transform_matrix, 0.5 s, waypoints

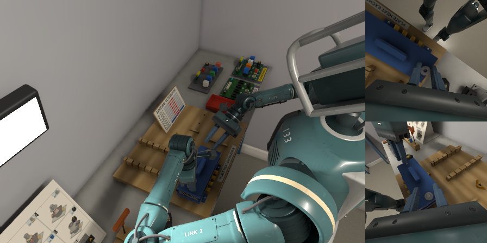R 379 -64 137, 18 79 -58, 98 -21 1, 35. L 334 120 121, -18 -11 -98, -54 84 0, 24. Base. Camera 69 565 946, 41 -57 -71, -80 -60 2
right matrix: 0.116 0.977 0.181 0.379 0.572 -0.215 0.792 -0.064 0.812 0.012 -0.583 0.137; gripper: 0.035
left matrix: -0.825 -0.536 -0.179 0.334 -0.524 0.844 -0.111 0.120 0.210 0.002 -0.978 0.121; gripper: 0.024
base: 0.000 0.000 0.000

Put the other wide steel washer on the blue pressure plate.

left matrix: -0.831 -0.533 -0.158 0.334 -0.522 0.846 -0.111 0.121 0.193 -0.010 -0.981 0.113; gripper: 0.000
